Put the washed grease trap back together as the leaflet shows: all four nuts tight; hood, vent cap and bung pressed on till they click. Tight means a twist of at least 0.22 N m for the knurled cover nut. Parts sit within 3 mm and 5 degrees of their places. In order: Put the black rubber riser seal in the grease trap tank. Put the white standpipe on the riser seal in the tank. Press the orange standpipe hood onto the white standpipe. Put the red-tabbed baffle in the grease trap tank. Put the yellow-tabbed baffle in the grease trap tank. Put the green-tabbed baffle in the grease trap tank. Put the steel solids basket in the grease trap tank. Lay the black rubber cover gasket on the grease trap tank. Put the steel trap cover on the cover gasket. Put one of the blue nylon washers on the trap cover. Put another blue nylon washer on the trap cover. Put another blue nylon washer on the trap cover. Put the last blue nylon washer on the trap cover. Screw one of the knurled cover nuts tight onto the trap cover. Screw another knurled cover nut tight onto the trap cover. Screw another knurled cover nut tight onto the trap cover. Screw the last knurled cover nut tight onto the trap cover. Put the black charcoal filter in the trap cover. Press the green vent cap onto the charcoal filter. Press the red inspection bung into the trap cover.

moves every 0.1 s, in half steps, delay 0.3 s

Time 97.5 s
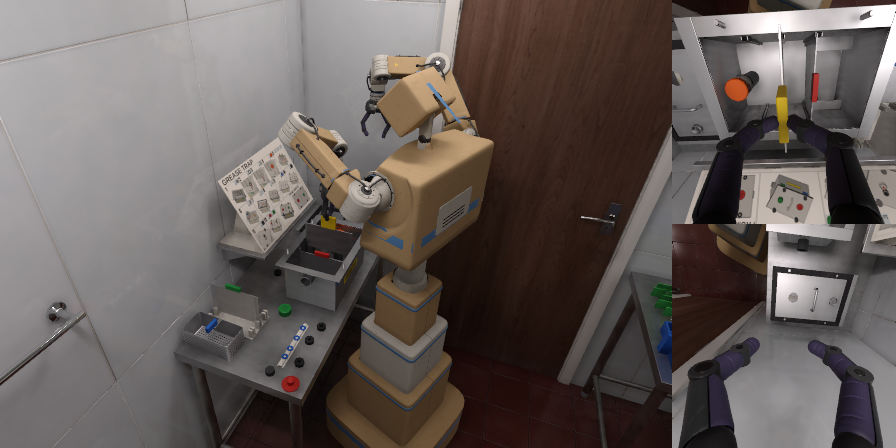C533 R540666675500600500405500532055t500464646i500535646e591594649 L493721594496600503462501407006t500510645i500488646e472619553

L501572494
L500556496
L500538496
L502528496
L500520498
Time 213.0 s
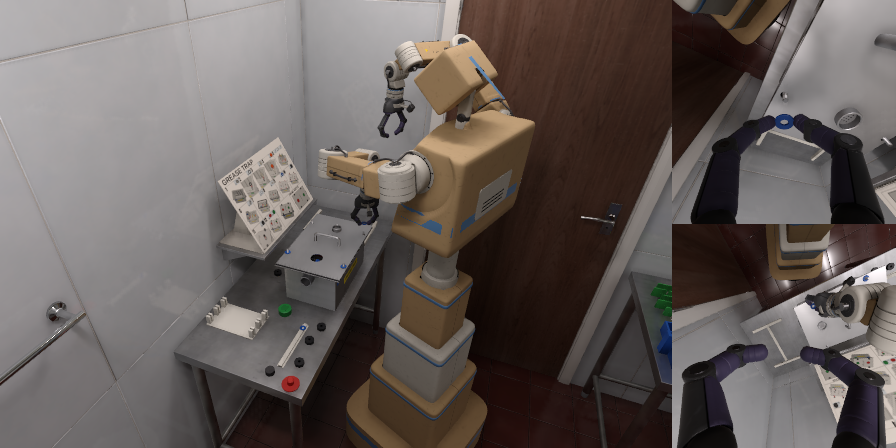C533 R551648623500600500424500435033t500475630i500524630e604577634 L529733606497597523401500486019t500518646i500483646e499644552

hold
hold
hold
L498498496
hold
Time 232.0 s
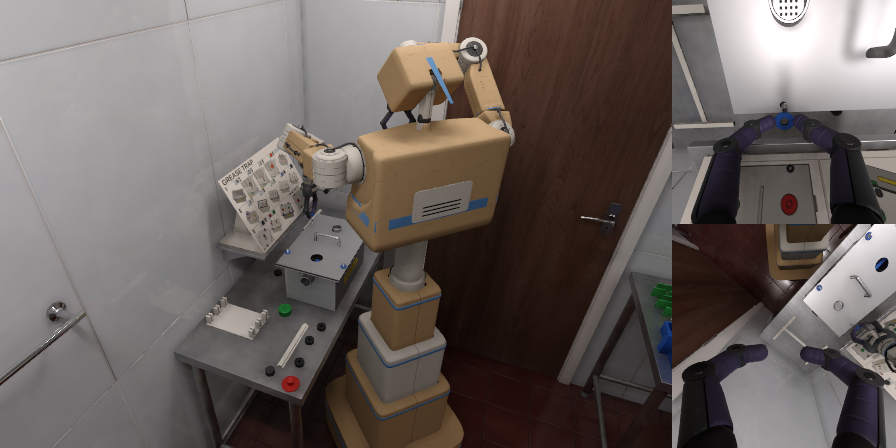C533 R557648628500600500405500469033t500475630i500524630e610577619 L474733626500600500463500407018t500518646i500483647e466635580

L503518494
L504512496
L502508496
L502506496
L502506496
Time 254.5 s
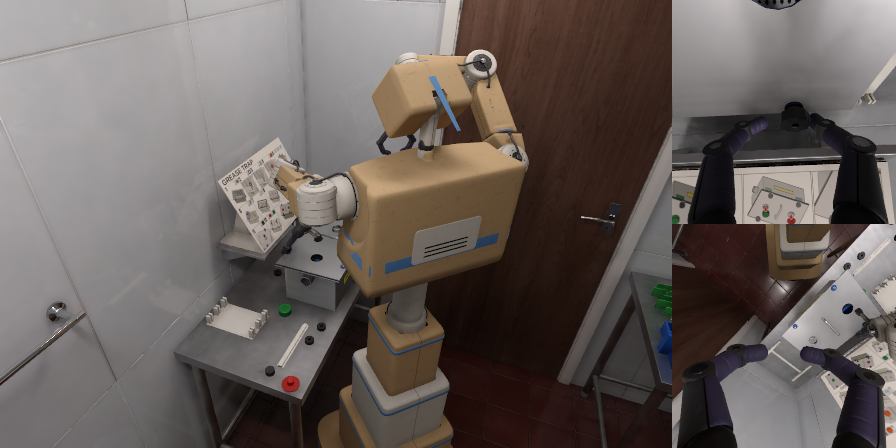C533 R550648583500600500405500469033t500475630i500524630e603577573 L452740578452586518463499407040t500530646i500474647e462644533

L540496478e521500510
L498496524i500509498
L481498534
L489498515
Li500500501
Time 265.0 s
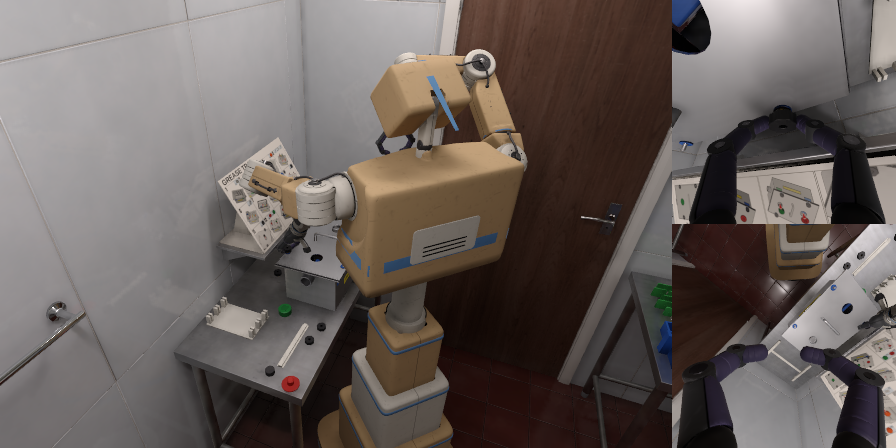C533 R549648583500600500405500469033t500475630i500524630e603577573 L455740574467586540424501435026t500520645i500478647e445640524

L502496496500516500500
L502494496500516500500
L502494498500516500500e485502485
L502494498500514500500
hold
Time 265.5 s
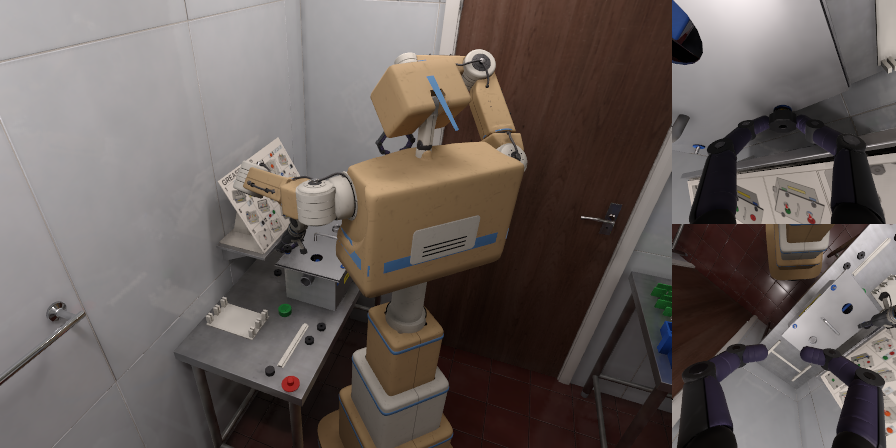C533 R549648582500600500405500469033t500475630i500524630e603577573 L455740574472586543417500445026t500520645i500478646e441640521

hold
hold
hold
hold
hold
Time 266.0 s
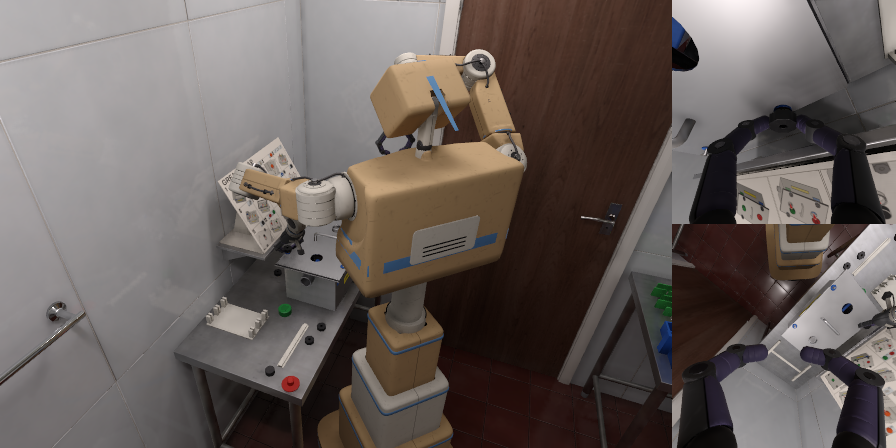C533 R549648583500600500405500469033t500475630i500524630e603577573 L455740574474586544414500449026t500520645i500478646e439640519

hold
Lt500480492i500534483
Lt500494498i500511497
Lt500501500i500499500
Lt500503500i500497500
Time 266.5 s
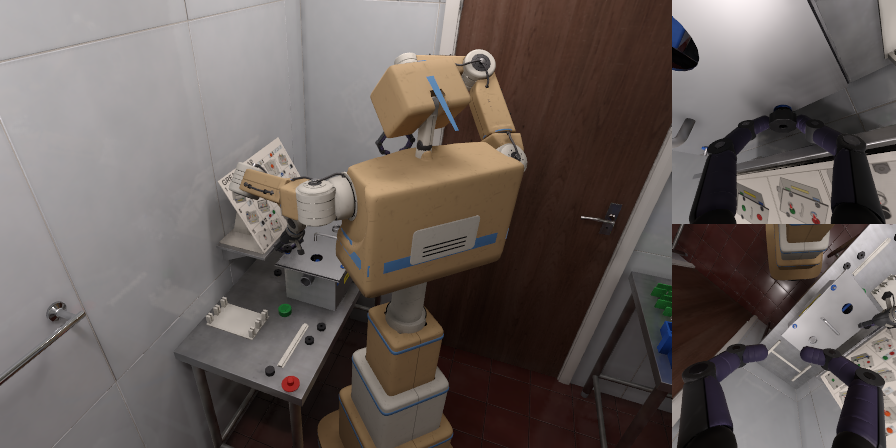C533 R549648583500600500405500469033t500475630i500524630e603577573 L455740574474586544414500449026t500520645i500478647e439640519

Lt500505500i500495500
L502496498t500507500i500494499
L502496498i500496500
hold
hold
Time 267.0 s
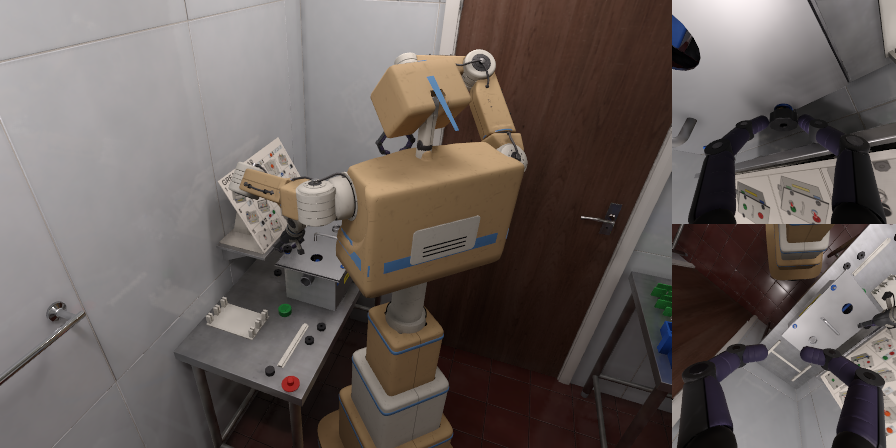C533 R549648583500600500405500469033t500475630i500524630e603577573 L455739574474586545414500450037t500526645i500473647e439640519

Lt500500501
hold
hold
hold
hold
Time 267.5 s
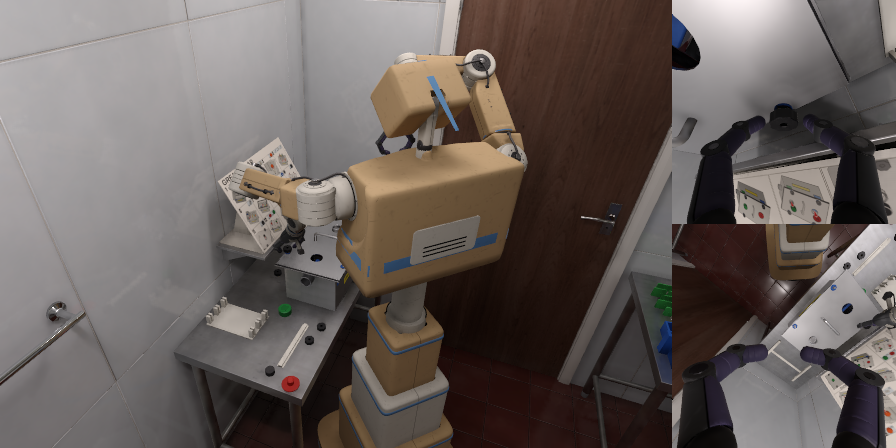C533 R549648583500600500405500469033t500475630i500524630e603577573 L455739574474586545413500450043t500530646i500471647e439640519

hold
hold
L502498498
hold
hold
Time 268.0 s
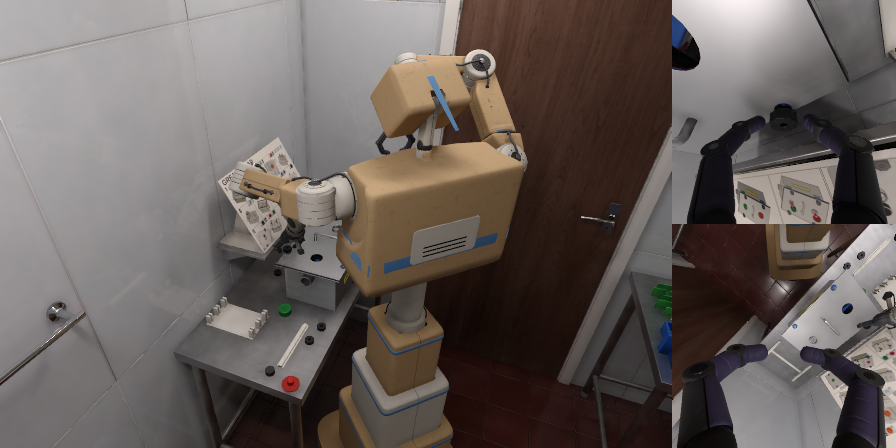C533 R549648583500600500405500469033t500475630i500524630e603577573 L455739574474586545413500450042t500530646i500471647e439640519

Lt500501500
Lt500502500i500498500
L500496498
hold
L502496498
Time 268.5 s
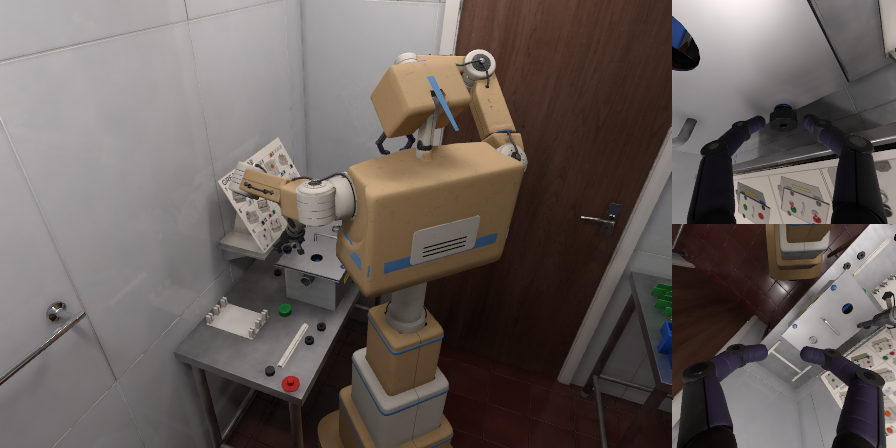C533 R549648583500600500405500469033t500475630i500524630e603577573 L455740574474586545413500450043t500530646i500471647e439640519

L507482491
L514460477
L521452450494502497500
L525462420486504495500
L521486402480504494500
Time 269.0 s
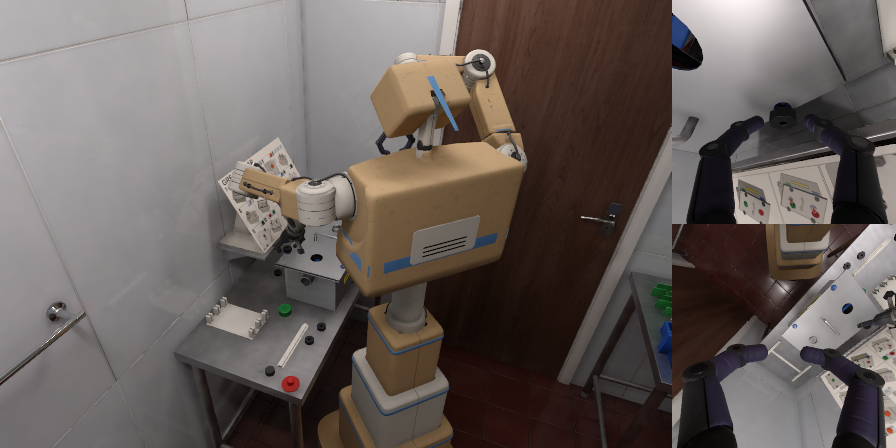C533 R549648583500600500405500469033t500475630i500524630e603577573 L456736572474586545413500450046t500531646i500469647e438638518

L516508395477504492500e478496476
L510528394473504489500e477504472
L505542400471506487500e470526455
L509554402473506487500e474544451
L520560411477506488500
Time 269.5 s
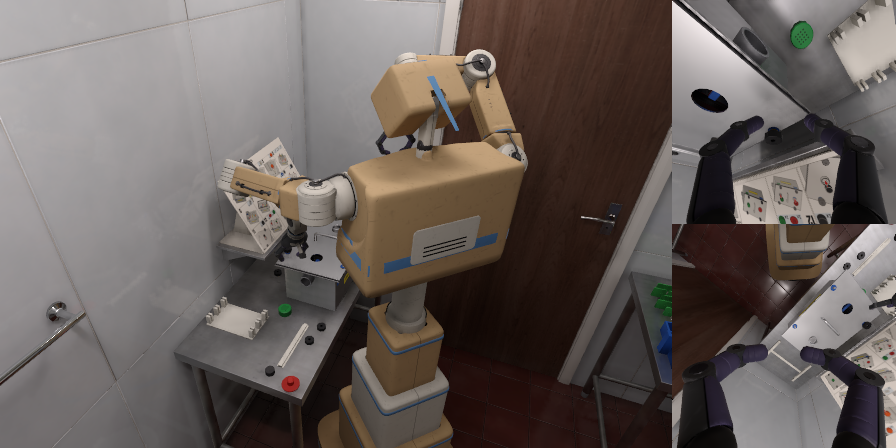C533 R549648582500600500405500469033t500475630i500524630e603577573 L460735548482593531411498453046t500531646i500469647e432635512

L534562415479506490500
L544564418483504490500e506558480
L548566420485504493500e510568477
L547566424487504493500e514566477
L547570428489504493500e519560486
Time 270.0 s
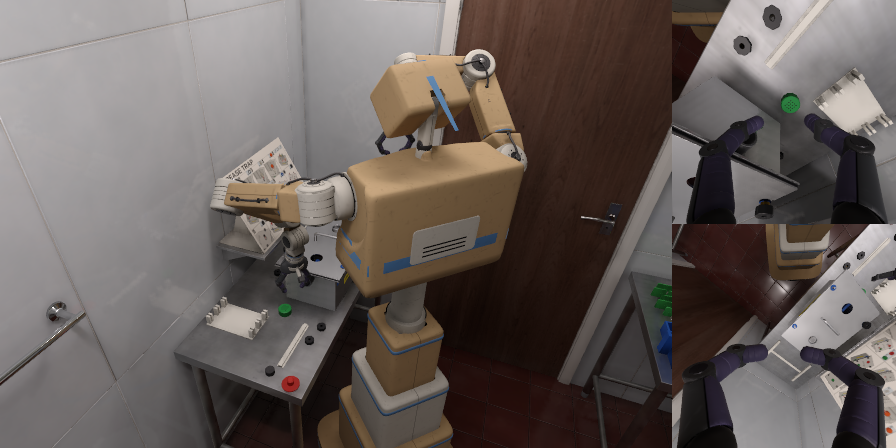C533 R549648582500600500405500469033t500475630i500524630e603577573 L466751524493599512409498458046t500531646i500469647e429648503

L542572438491502493500e523556486
L530564455490502495500e520554476
L519550474494502495500
L507530487
L504510496
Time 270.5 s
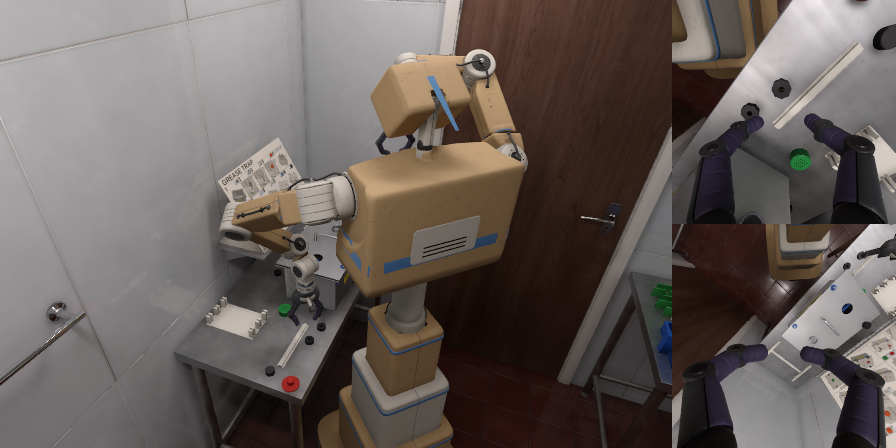C533 R549648582500600500405500469033t500475630i500524630e603577573 L477770507499600501408499461046t500531646i500469647e435665498

L502500498
hold
hold
L502508498
L500528498
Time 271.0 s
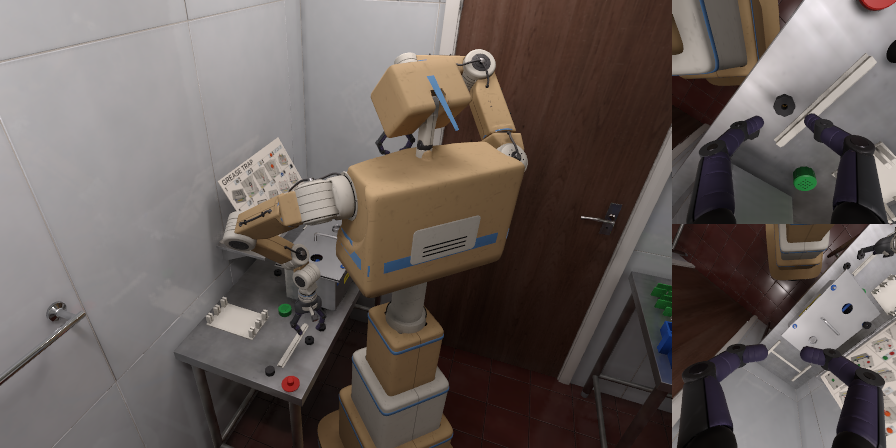C533 R549648583500600500405500469033t500475630i500524630e603577573 L478774505500600500408500462046t500531646i500469647e436668496

L500542498500498500500
L502544498
L504536498
L502526498
L502516498
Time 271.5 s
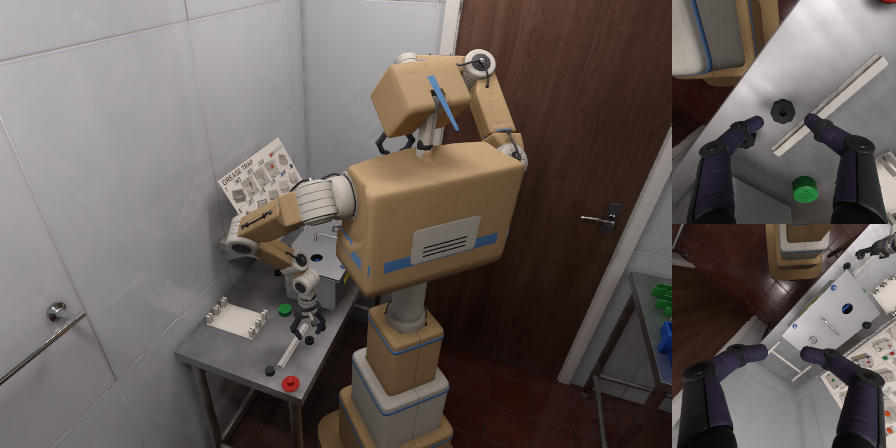C533 R549648582500600500405500469033t500475630i500524630e603577573 L478783505500600500408500461046t500531646i500469647e439672495

hold
hold
Lt500498500i500502500
Lt500494500i500505500
hold
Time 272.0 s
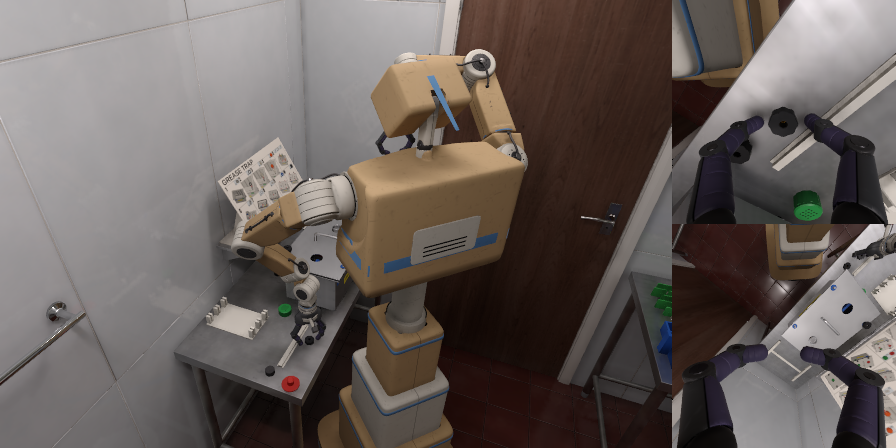C533 R549648582500600500405500469033t500475630i500524630e603577573 L478787505500600500408500461046t500531646i500469647e441674495

Lt500494500i500506500
Lt500494500i500506500
Lt500494500i500506500
Lt500494500i500506500
L502498500t500496498i500506498
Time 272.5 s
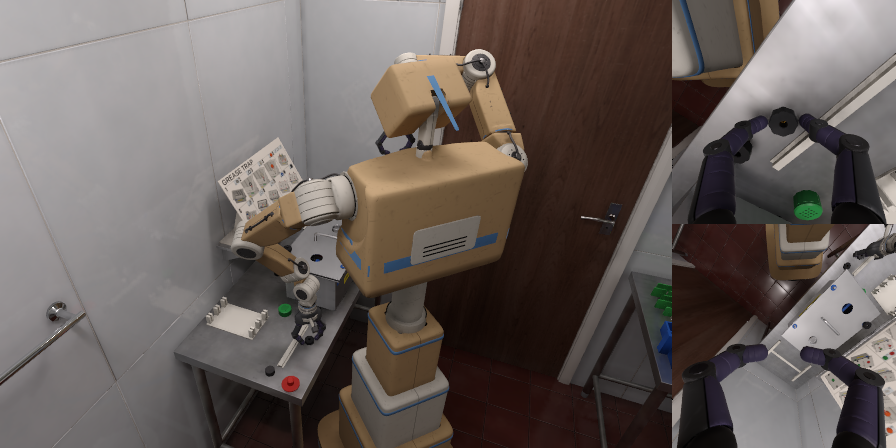C533 R549648582500600500405500469033t500475630i500524630e603577573 L478787505500600500408500461032t500524646i500475647e441674495

Lt500492496i500513495
Lt500487495i500521492
Lt500486495
hold
hold
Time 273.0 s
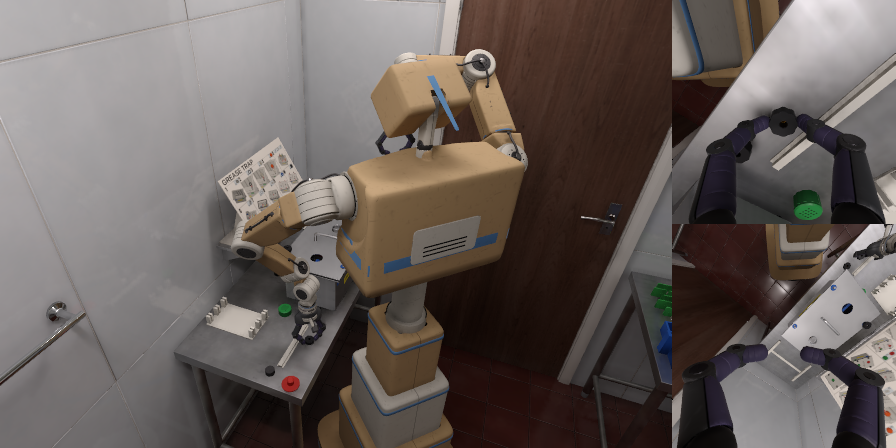C533 R549648582500600500405500469033t500475630i500524630e603577573 L478787505500600500408500461028t500522646i500478646e441674495

L502496498
L502492498
L502476500
L504452504
L506428517e480464520
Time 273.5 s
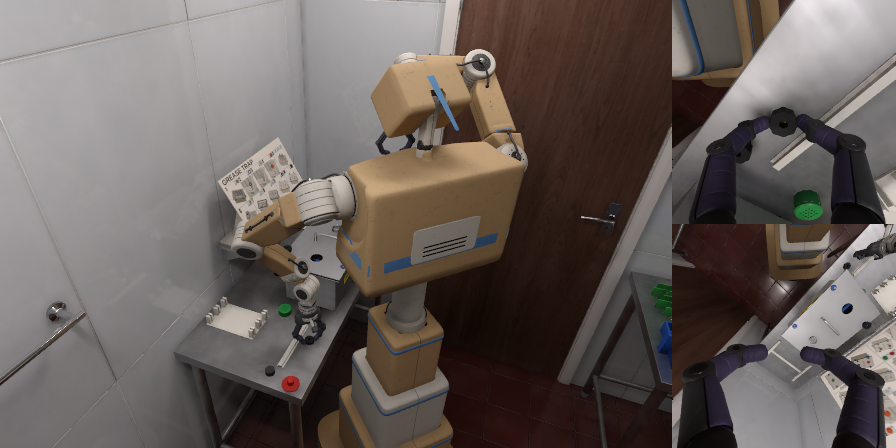C533 R549648582500600500405500469033t500475630i500524630e603577573 L478786505500600500408500461027t500521646i500478646e441674495

L513410535e485456537
L517404550e494454548
L521404556
L523404560
L523408560498500502500
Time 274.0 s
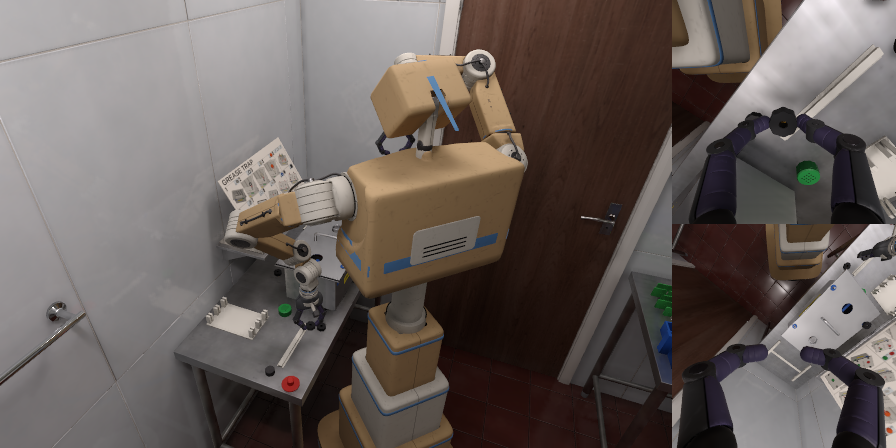C533 R549648582500600500405500469033t500475630i500524630e603577573 L480768512500600501408501461027t500521646i500478646e436665500

L522406562
L524406565e526434567
L524410565e528418567
L524410566e532406563
L524418568e533412551
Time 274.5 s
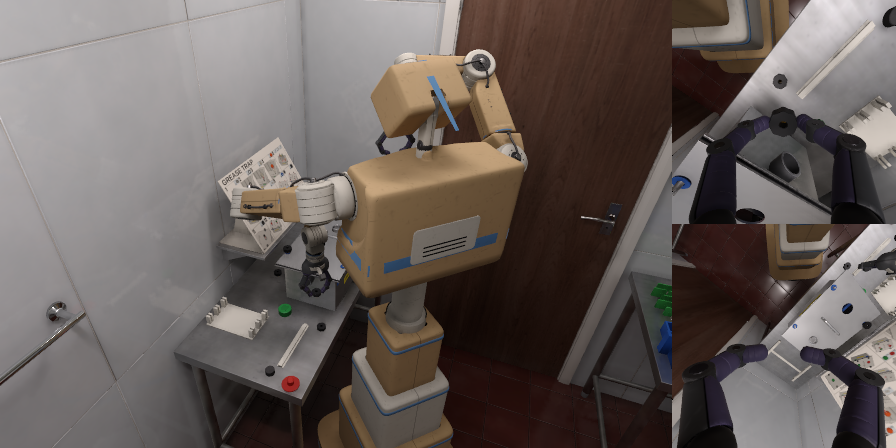C533 R549648583500600500405500469033t500475630i500524630e603577573 L486742530500600501408500461027t500521646i500478646e439651515

L525426577e536428542
L527436577e545434538
L529436577e547434534
L524444566e544448526
L518460546
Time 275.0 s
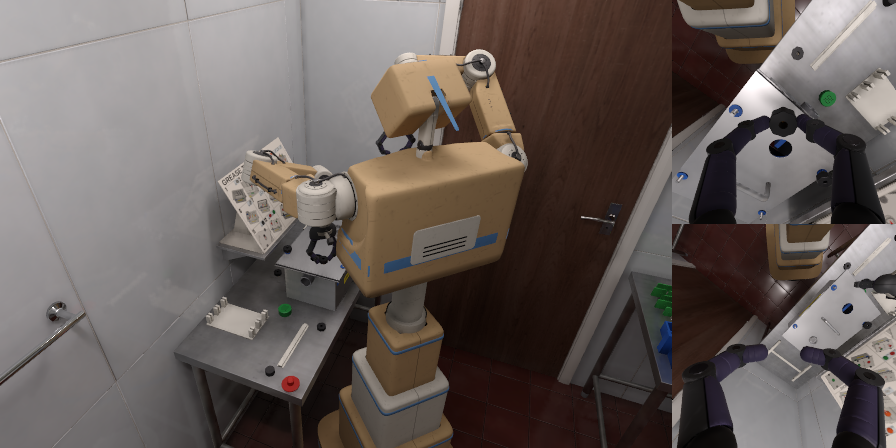C533 R549648583500600500405500469033t500475630i500524630e603577573 L491725547500600500408500461027t500521646i500478646e449631528

L512474525
L505488509
hold
hold
hold
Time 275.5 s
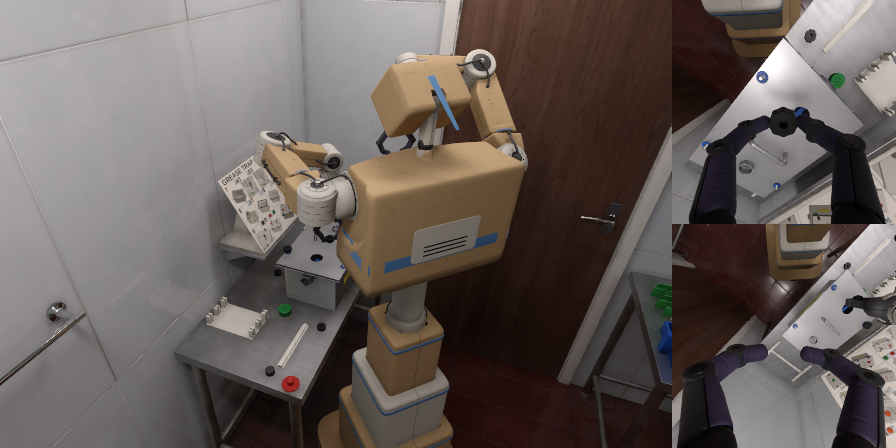C533 R550648583500600500405500469033t500475630i500524630e603577573 L495716558500600500408500461027t500521646i500478646e455622532

hold
hold
L500498496
hold
hold
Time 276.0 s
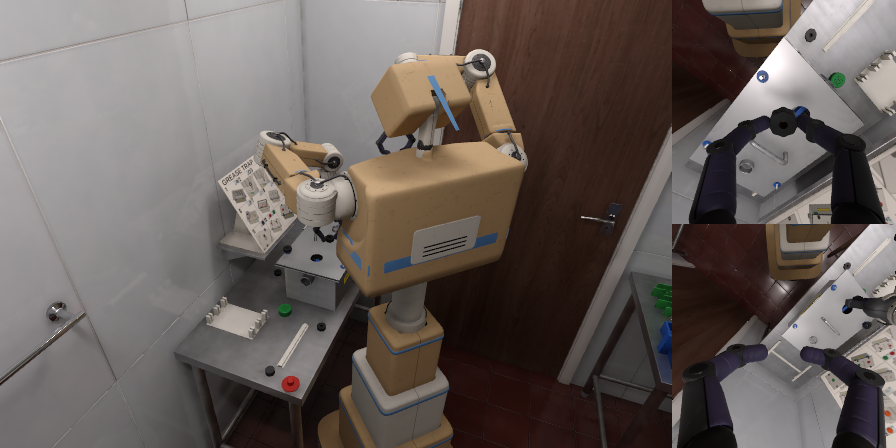C533 R549648583500600500405500469033t500475630i500524630e603577573 L495716558500600500408500461027t500521646i500478646e455622532

L500498498
B502496500
B507487500
B513474500
B519461501
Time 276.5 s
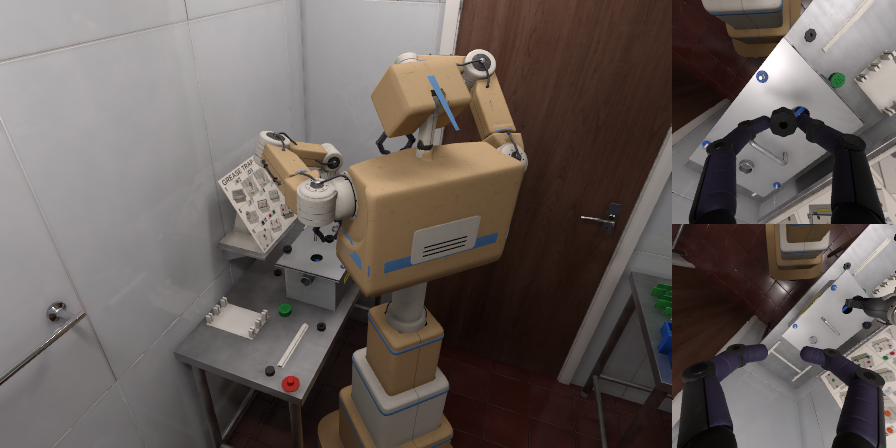C533 R550648583500600500405500469033t500475630i500524630e603577573 L495716558500600500408500461027t500521646i500478646e456623532

B524452501
B527447500
B528445500
B527448501
B524455501
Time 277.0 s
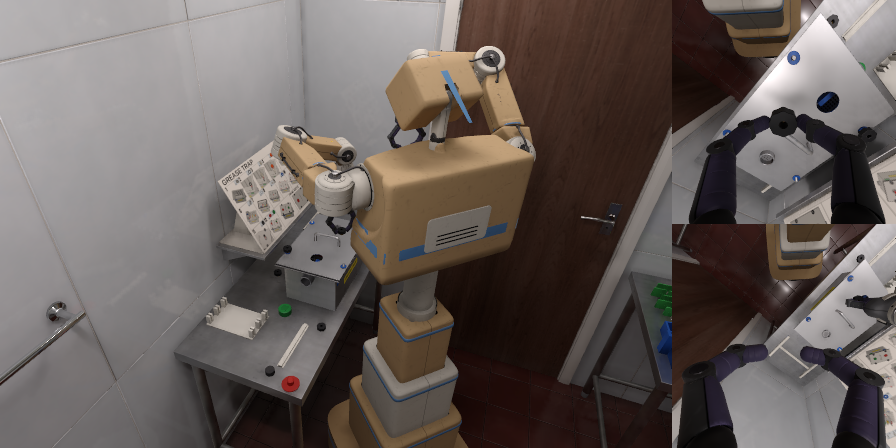C533 R565648601500600500405500469033t500475630i500524630e618577591 L510716576500600500408500461027t500521646i500478646e471623550

B518464500
B512477500
hold
hold
hold
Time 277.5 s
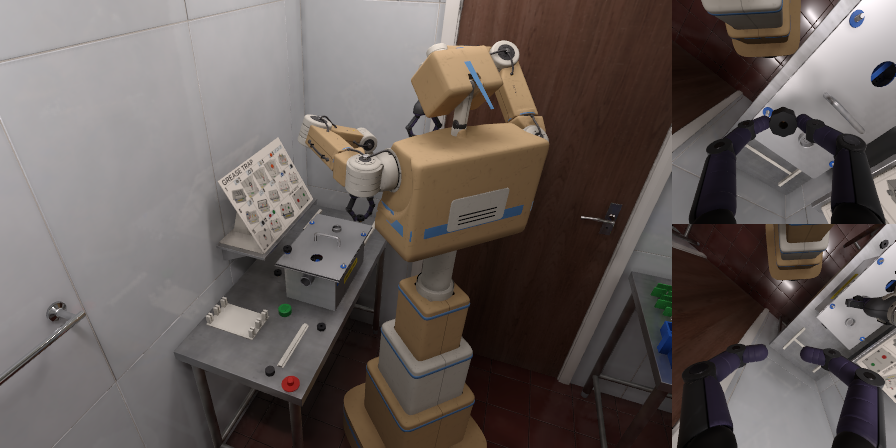C533 R580648619500600500405500469033t500475630i500524630e632577609 L525716595499600500408499460027t500521646i500478646e485623567

hold
L506498503
hold
hold
hold
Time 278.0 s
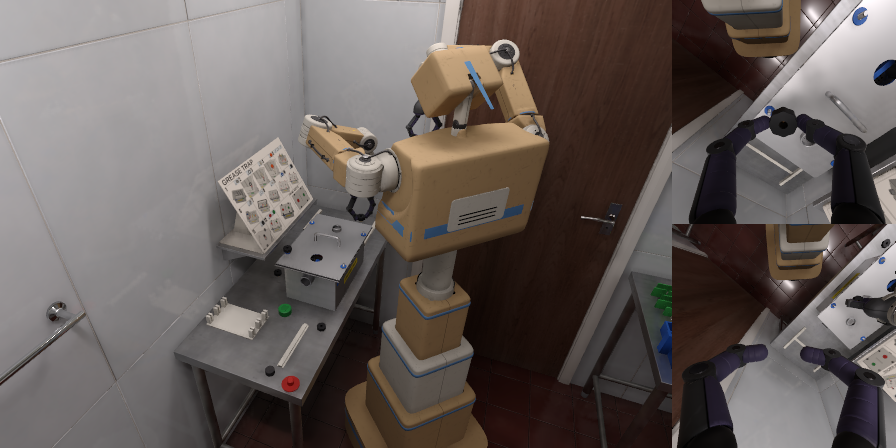C533 R579648619500600500405500469033t500475630i500524630e633577609 L524716594500600500408500461027t500521646i500478646e485623568

L500498498
L505498511
L510502525
L516514544
L519526552
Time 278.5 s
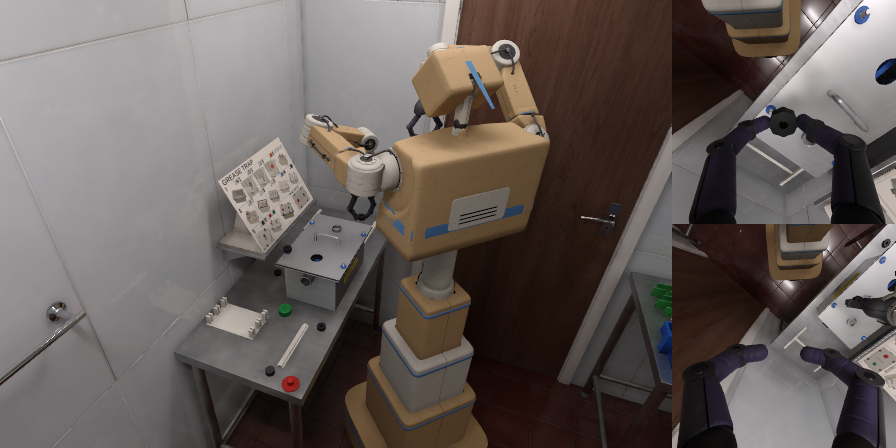C533 R579648619500600500405500469033t500475630i500524630e633577609 L525716595500600500408500460027t500521646i500478646e486623568

L515530538
L506528517
L502516502
L500504498502500498500
R500498496
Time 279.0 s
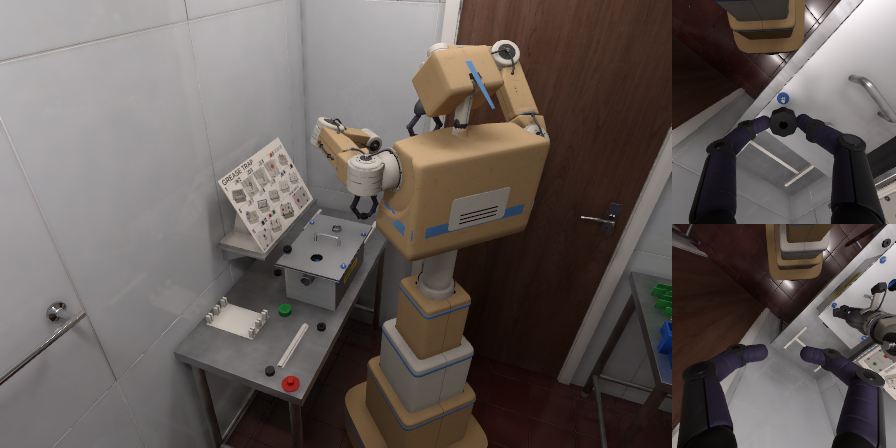C533 R579648619500600500405500469033t500475630i500524630e633577609 L528723605500600499408499460027t500521646i500478646e494628572

L500496496
hold
L500500498
L501514494
L499530492
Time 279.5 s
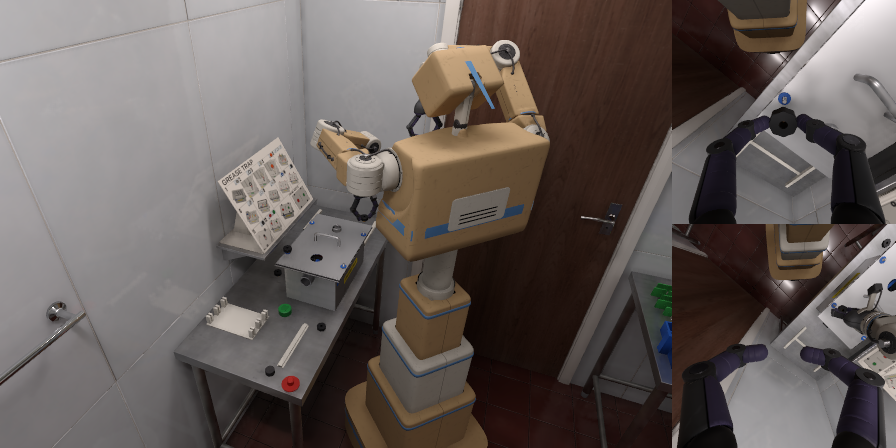C533 R579648619500600500405500469033t500475630i500524630e633577609 L528723605500600500408500461027t500521646i500478646e494628572

L499540492
L501542494
L500532496
L500522498
L500518496
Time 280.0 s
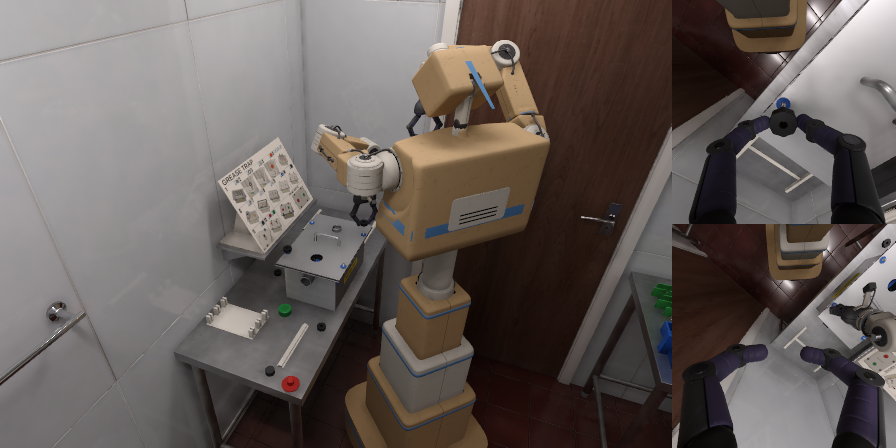C533 R579648619500600500405500469033t500475630i500524630e633577609 L528733604500600500408500460027t500521646i500478646e495634572

L500516496
L500514498
L502512498
L502506496
L500500496
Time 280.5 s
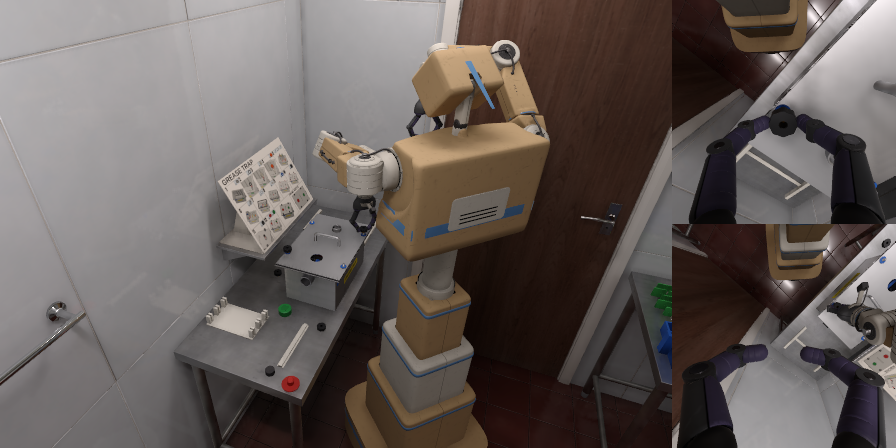C533 R579648619500600500405500469033t500475630i500524630e633577609 L527737604500600500408500461027t500521646i500478646e496638572

hold
hold
L491500467t500493498i500510497
L489500443t500501500i500501500e467496489
L508500459t500504501i500500499
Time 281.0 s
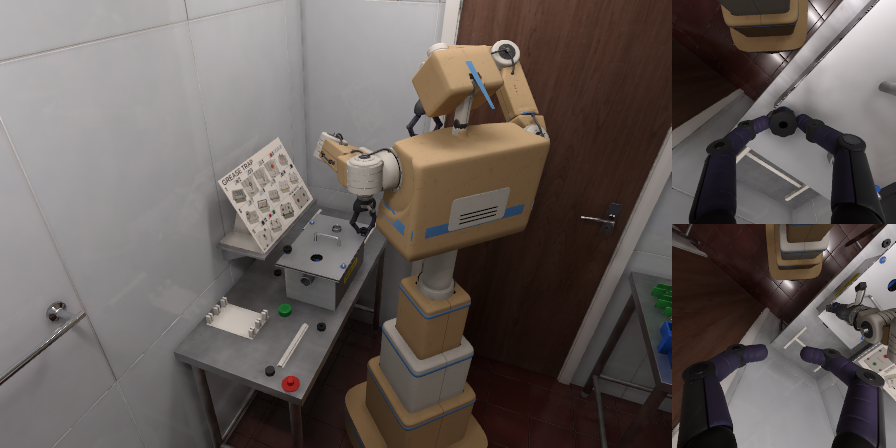C533 R579648619500600500405500469033t500475630i500524630e633577609 L528738604500600500408500461027t500521646i500478646e496639572

L527498509500500502500t500509501i500497500
L525498561t500506500i500496500
L502498587
L475494554
L464496495
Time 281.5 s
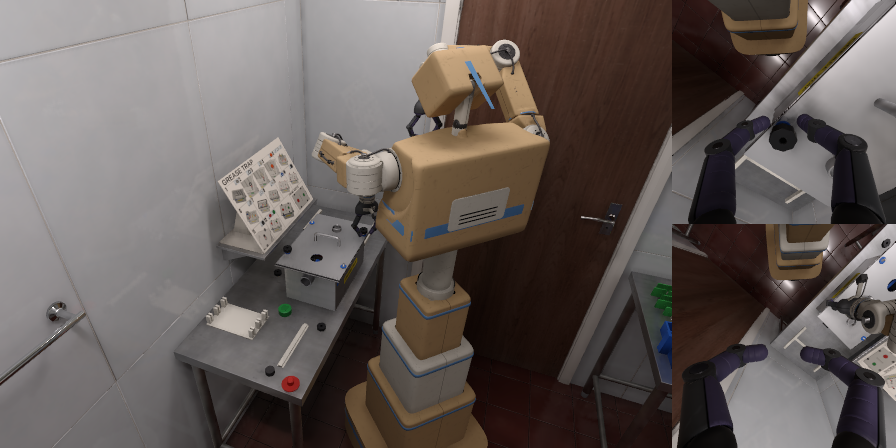C533 R579648618500600500405500469033t500475630i500524630e633577609 L530739603500600499408499461036t500527646i500475646e499639573

L472498433t500498500
L497496405
L526496440t500500501e488500495
L538498504i500509499e537500513
L528498563i500503500e564504522
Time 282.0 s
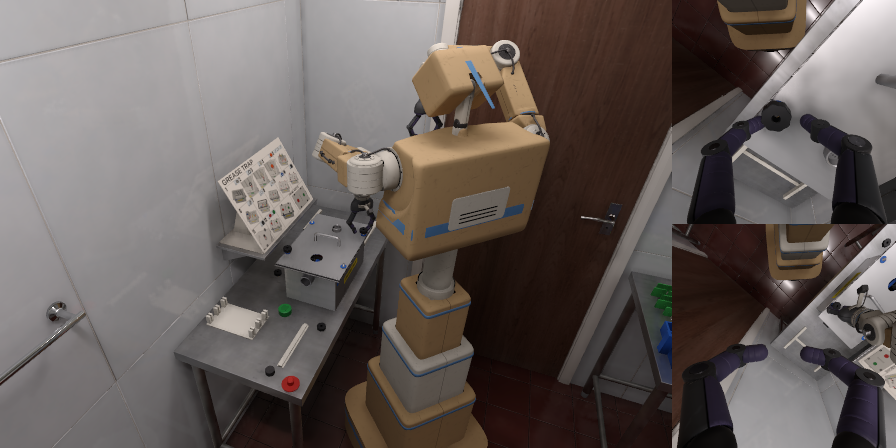C533 R579648619500600500405500469033t500475630i500524630e633577609 L526739600500600500408500461043t500526646i500466647e492639570

L502498587i500501500e565506518
L475498552e522502506
L465498491t500494498e469492491
L472498431t500498499e434494480
L497496407e440498478
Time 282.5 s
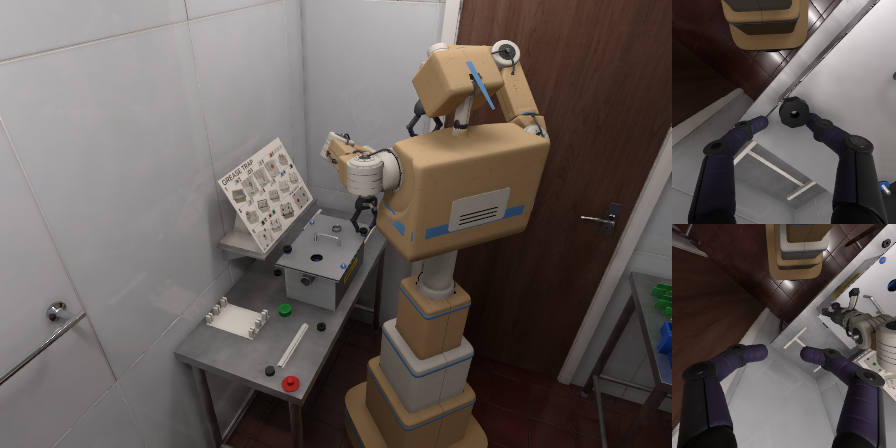C533 R579648619500600500405500469033t500475630i500524630e633577609 L528739611500600499408500461037t500528647i500474646e502639574

L526498440t500501500
L538498502i500509499
L528498563i500503500
L504498589
L477498552
